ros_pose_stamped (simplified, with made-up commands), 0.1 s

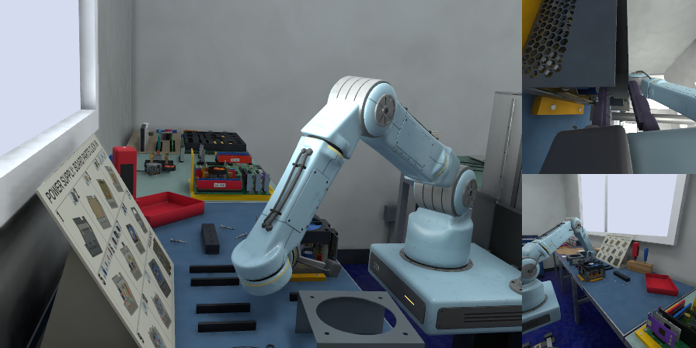R 439 143 68, -53 -84 -14, -1 -16 99, 25. Base. Camera 693 1067 411, -18 -96 -21, -98 17 6
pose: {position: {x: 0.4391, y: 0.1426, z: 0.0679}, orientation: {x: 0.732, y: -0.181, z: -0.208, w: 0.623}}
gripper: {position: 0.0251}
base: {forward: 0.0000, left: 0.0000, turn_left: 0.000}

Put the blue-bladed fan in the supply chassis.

pose: {position: {x: 0.4377, y: 0.1424, z: 0.0649}, orientation: {x: 0.731, y: -0.181, z: -0.208, w: 0.624}}
gripper: {position: 0.0000}
base: {forward: 0.0000, left: 0.0002, turn_left: 0.000}
